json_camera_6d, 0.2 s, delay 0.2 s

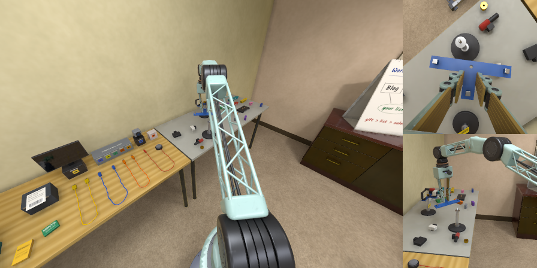R 33 -230 1259, 5 84 54, -100 1 7, 31. Camera 812, 0 -79 -61
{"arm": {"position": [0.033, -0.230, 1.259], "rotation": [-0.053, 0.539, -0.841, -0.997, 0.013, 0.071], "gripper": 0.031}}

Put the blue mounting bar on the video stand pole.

{"arm": {"position": [0.049, -0.208, 1.230], "rotation": [0.222, 0.410, -0.885, -0.970, 0.187, -0.156], "gripper": 0.000}}
